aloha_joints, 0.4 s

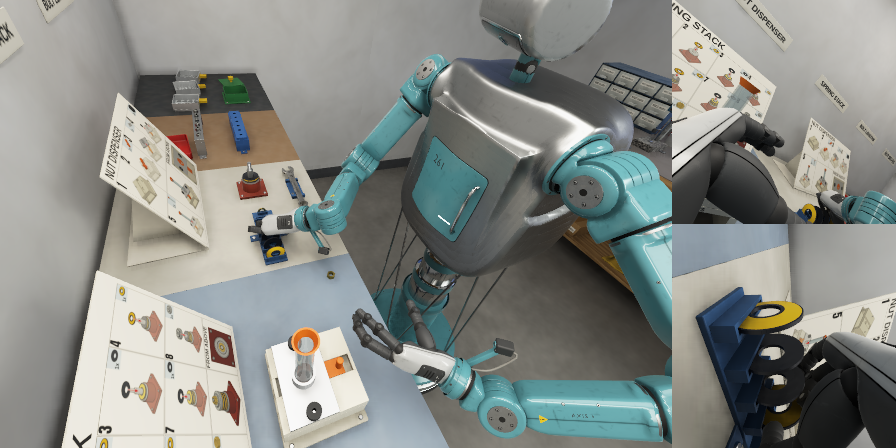R joints 37 8 -55 85 -35 -95 34, 536 -173 30, 13 -71 -69, 98 -1 19, 27, tips 16 18 107, 16 77 108, 6 44 72. L joints -1 68 -31 106 17 38 112, 394 223 155, 3 -100 -6, -98 -2 -21, 96, tips 15 12 123, 21 -106 124, 4 -106 125. Torso joints 346. Base. Camera 631 441 641, -32 -65 -69, -93 36 10
[-0.013, 1.193, -0.541, 1.854, 0.299, 0.658, 1.955, 1.00, 0.015, 0.012, 0.123, 0.021, -0.106, 0.124, 0.004, -0.106, 0.125, 0.642, 0.142, -0.956, 1.481, -0.606, -1.659, 0.596, 0.28, 0.016, 0.018, 0.107, 0.016, 0.077, 0.108, 0.006, 0.044, 0.072, 0.346, 0.000, 0.000, 0.000]

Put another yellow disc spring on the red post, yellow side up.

[-0.013, 1.193, -0.540, 1.855, 0.299, 0.658, 1.955, 1.00, 0.015, 0.012, 0.123, 0.021, -0.106, 0.124, 0.004, -0.106, 0.125, 0.653, 0.154, -0.926, 1.560, -0.580, -1.696, 0.546, 0.13, 0.016, 0.022, 0.106, 0.017, 0.072, 0.107, 0.006, 0.044, 0.068, 0.346, 0.000, 0.000, 0.000]
